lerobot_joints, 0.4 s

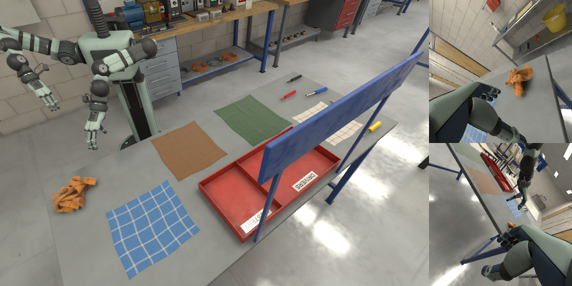R joints 155 56 43 125 43 -18 -61, 435 -189 181, 0 0 -100, 71 70 0, 50, tips 12 8 105, 18 70 106, 3 70 105, -10 72 102. L joints 115 16 69 71 52 1 -46, 656 59 151, 9 -3 -100, -96 26 -9, 81, tips 13 10 103, 18 -89 104, 3 -89 105, -11 -90 102. Torso joints 683. Base. Camera 1324 479 770, -69 6 -72, 9 100 -1
{"right_j1.pos": 154.6, "right_j2.pos": 56.0, "right_j3.pos": 43.0, "right_j4.pos": 124.7, "right_j5.pos": 43.3, "right_j6.pos": -18.0, "right_j7.pos": -60.9, "right_grip.pos": 62, "right_thumb_x.pos": 12.5, "right_thumb_y.pos": 7.8, "right_thumb_z.pos": 104.7, "right_index_x.pos": 17.6, "right_index_y.pos": 70.5, "right_index_z.pos": 105.6, "right_middle_x.pos": 3.4, "right_middle_y.pos": 70.3, "right_middle_z.pos": 105.4, "right_ring_x.pos": -10.4, "right_ring_y.pos": 71.5, "right_ring_z.pos": 102.2, "left_j1.pos": 114.8, "left_j2.pos": 16.1, "left_j3.pos": 68.9, "left_j4.pos": 71.3, "left_j5.pos": 52.2, "left_j6.pos": 1.3, "left_j7.pos": -45.8, "left_grip.pos": 100, "left_thumb_x.pos": 12.6, "left_thumb_y.pos": 10.3, "left_thumb_z.pos": 103.3, "left_index_x.pos": 17.7, "left_index_y.pos": -89.0, "left_index_z.pos": 104.3, "left_middle_x.pos": 3.3, "left_middle_y.pos": -89.5, "left_middle_z.pos": 105.3, "left_ring_x.pos": -10.6, "left_ring_y.pos": -90.1, "left_ring_z.pos": 102.1, "t1.pos": 682.5, "forward.pos": 0.0, "left.pos": 0.0, "turn_left.pos": 0.0}

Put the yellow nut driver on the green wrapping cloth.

{"right_j1.pos": 154.3, "right_j2.pos": 55.5, "right_j3.pos": 43.2, "right_j4.pos": 124.7, "right_j5.pos": 43.2, "right_j6.pos": -17.9, "right_j7.pos": -60.6, "right_grip.pos": 62, "right_thumb_x.pos": 12.6, "right_thumb_y.pos": 7.6, "right_thumb_z.pos": 104.7, "right_index_x.pos": 17.6, "right_index_y.pos": 70.0, "right_index_z.pos": 105.6, "right_middle_x.pos": 3.4, "right_middle_y.pos": 70.4, "right_middle_z.pos": 105.3, "right_ring_x.pos": -10.4, "right_ring_y.pos": 71.3, "right_ring_z.pos": 102.2, "left_j1.pos": 114.7, "left_j2.pos": 16.4, "left_j3.pos": 68.9, "left_j4.pos": 71.4, "left_j5.pos": 52.0, "left_j6.pos": 1.2, "left_j7.pos": -45.9, "left_grip.pos": 100, "left_thumb_x.pos": 12.6, "left_thumb_y.pos": 10.3, "left_thumb_z.pos": 103.3, "left_index_x.pos": 17.7, "left_index_y.pos": -89.0, "left_index_z.pos": 104.3, "left_middle_x.pos": 3.4, "left_middle_y.pos": -89.5, "left_middle_z.pos": 105.3, "left_ring_x.pos": -10.6, "left_ring_y.pos": -90.1, "left_ring_z.pos": 102.1, "t1.pos": 682.5, "forward.pos": 1.6, "left.pos": 5.0, "turn_left.pos": 0.4}
